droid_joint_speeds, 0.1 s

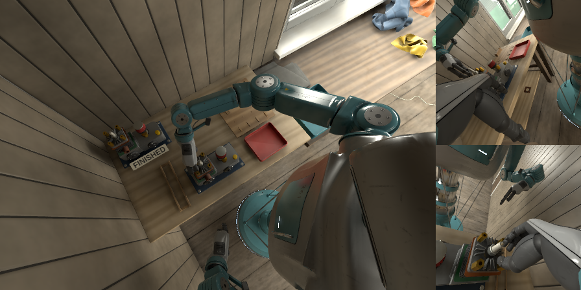R joints 78 15 -79 59 111 -78 -77, 493 -33 217, -1 2 -100, -43 90 2, 21, tips 16 29 124, 24 65 125, 7 65 125. L joints -5 22 1 138 56 -99 -39, 281 183 173, 0 0 -100, -34 94 0, 64, tips 15 7 124, 15 -100 125, 7 -44 75. Torso joints 405. Base. Camera 303 118 993, 16 -31 -94, -92 -39 -3

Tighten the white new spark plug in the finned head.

[-0.05, 0.31, -0.10, 0.70, -0.03, 0.23, 0.35, 0.78, 0.000, 0.000, 0.000, 0.007, 0.012, 0.009, 0.000, 0.000, 0.000, 0.03, 0.00, -0.01, -0.04, 0.01, 0.00, -0.01, 0.33, 0.000, 0.000, 0.000, 0.000, 0.000, 0.000, 0.000, 0.000, 0.000, 0.000, 0.000, 0.000, 0.00]
